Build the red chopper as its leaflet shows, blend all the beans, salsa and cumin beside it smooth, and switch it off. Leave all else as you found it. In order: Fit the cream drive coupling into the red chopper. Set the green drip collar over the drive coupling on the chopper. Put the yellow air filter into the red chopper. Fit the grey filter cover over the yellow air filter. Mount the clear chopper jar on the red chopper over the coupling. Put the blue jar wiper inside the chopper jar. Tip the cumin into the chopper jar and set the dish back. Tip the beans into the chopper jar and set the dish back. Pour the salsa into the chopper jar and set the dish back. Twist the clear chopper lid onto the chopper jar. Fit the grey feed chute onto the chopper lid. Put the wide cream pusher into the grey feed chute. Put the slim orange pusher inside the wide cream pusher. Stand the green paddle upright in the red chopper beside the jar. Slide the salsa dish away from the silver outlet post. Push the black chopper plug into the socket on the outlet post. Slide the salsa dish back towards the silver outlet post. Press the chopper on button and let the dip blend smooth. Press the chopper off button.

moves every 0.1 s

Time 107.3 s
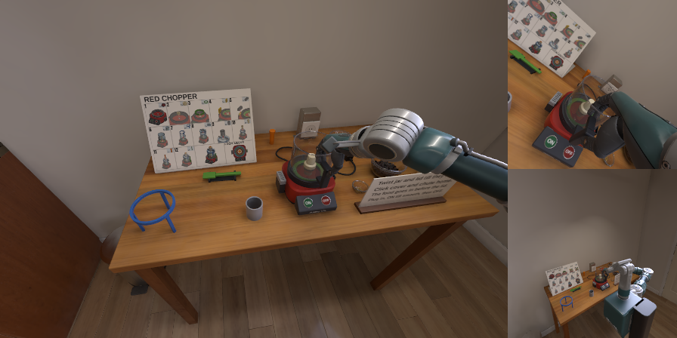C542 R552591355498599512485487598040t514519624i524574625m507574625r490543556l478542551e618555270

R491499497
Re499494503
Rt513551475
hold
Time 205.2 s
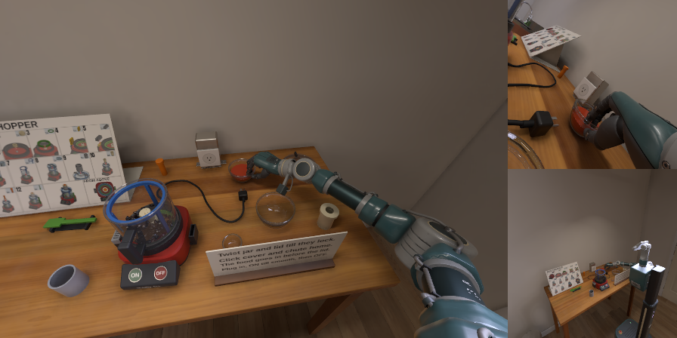C541 R500626386454583532432444548004t515534624i524553626m506554625r490540566l479539559e587594296

R499500499t500504500m500496500
Rt501514495i498490496m500494496r500500499
Rt504532484i495480491m499485490r500500497l500500498
Rt505539477i493476488m498481487
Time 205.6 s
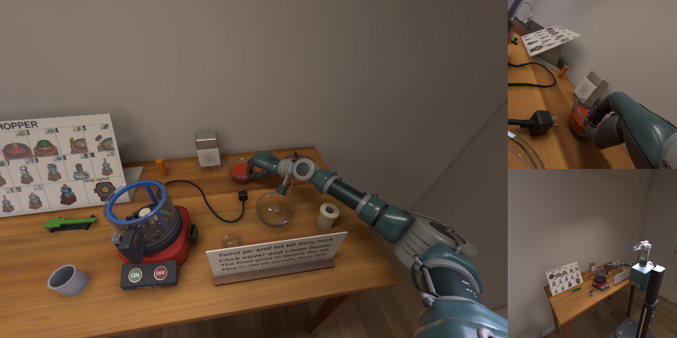C541 R500627386454583532432444548000t515537623i523552625m505552625r490540564l479539558e587594296

Rt504533483i494480491m499485490r500500497l501500497
Ri495479490m500484490r500500497
Rl501501498
Rt505533483i494480490r500500497l500500498
hold
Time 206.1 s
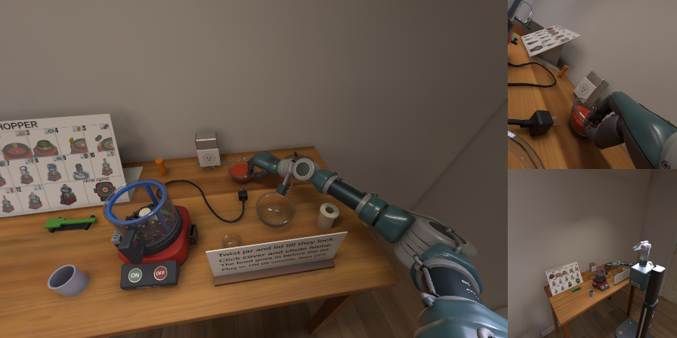C541 R500627386454583532432444548000t515537623i524551626m505552625r490540560l479540555e587594296

Rr500501497l500500498
hold
R499496498r500501498l500501498
R499491498
R499483498t504533483r499501498l500501498
